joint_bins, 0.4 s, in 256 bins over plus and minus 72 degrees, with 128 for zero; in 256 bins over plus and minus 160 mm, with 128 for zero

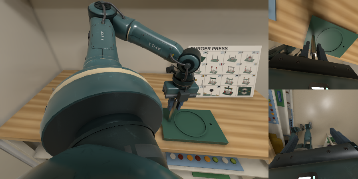R joints -9 120 31 128 -54 86 -132, 307 -281 263, 0 0 -100, 0 -100 0, 110. L joints -10 110 4 133 -80 72 119, 310 335 125, 1 0 -100, 97 -26 1, 25. Torso joints 424. Base. Head 72 39. Camera 55 81 482, 23 74 -64, 95 -30 0

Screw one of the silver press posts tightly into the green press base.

128 128 128 128 128 128 128 255 128 132 127 128 130 124 173 1 128 128 128 128 128 128
